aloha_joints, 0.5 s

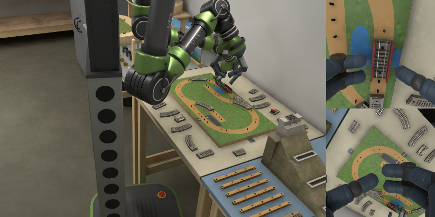R joints -40 -22 142 -38 -101 -124, 305 -120 1127, 0 0 -100, -87 50 0, 5, tips 0 -11 129, 12 10 131, -12 10 131. L joints -5 -10 93 -18 -46 -151, 456 214 895, 0 0 -100, 96 27 0, 35, tips 0 27 130, 12 -25 131, -12 -26 131. Torso joints 831. Base. Camera -113 -1082 1663, 17 82 -55, 98 -17 4
[-0.082, -0.174, 1.622, -0.312, -0.806, -2.640, 0.28, 0.000, 0.027, 0.130, 0.012, -0.025, 0.131, -0.012, -0.026, 0.131, -0.700, -0.381, 2.478, -0.665, -1.762, -2.166, 0.04, 0.000, -0.011, 0.129, 0.012, 0.010, 0.131, -0.012, 0.010, 0.131, 0.831, 0.000, 0.000, 0.000]

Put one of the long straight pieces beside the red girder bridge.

[-0.186, -0.414, 1.854, -0.383, -0.829, -2.519, 0.28, 0.000, 0.027, 0.130, 0.012, -0.025, 0.131, -0.012, -0.026, 0.131, -0.701, -0.381, 2.478, -0.666, -1.762, -2.166, 0.04, 0.000, -0.012, 0.129, 0.012, 0.010, 0.130, -0.012, 0.010, 0.130, 0.831, 0.000, 0.000, 0.000]
